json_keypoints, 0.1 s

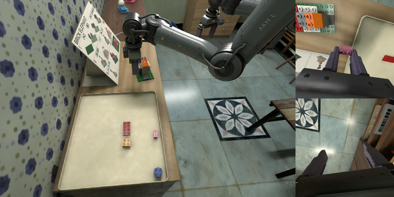R 463 7 127, 0 0 -100, 0 100 0, 94. L 369 505 132, 0 0 -100, -94 33 0, 30. Base. Camera -139 708 609, 54 -29 -79, -45 -89 3
{"right": {"points": [463.0, 6.8, 247.2, 463.1, -50.3, 127.2, 463.1, 63.7, 127.2]}, "left": {"points": [369.4, 504.8, 252.0, 345.2, 513.4, 132.1, 392.9, 496.9, 131.9]}, "base": [0.0, 0.0, 0.000]}

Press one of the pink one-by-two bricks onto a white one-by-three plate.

{"right": {"points": [463.2, 6.6, 247.3, 463.2, -50.4, 127.3, 463.2, 63.6, 127.3]}, "left": {"points": [419.5, 477.7, 256.0, 410.3, 480.1, 135.9, 429.7, 475.0, 136.0]}, "base": [0.1, -0.2, 0.000]}
